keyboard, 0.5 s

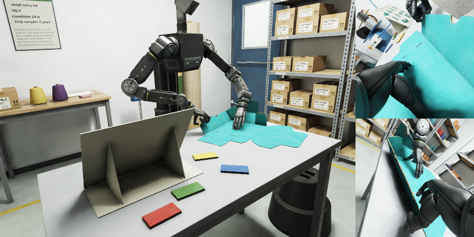R 124 434 1282, 14 99 0, 99 -14 -3, 27, tips 13 12 91, 13 66 91, 5 37 63, -8 34 56, -18 33 50. L 350 477 1348, 0 100 -2, 49 2 87, 81, tips 13 26 95, 20 -109 93, 3 -113 99, -13 -111 92, -33 -104 71. Base. Camera 1281, -2 29 96, 100 5 0

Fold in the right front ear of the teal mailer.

R> d35 f4 s27 x1
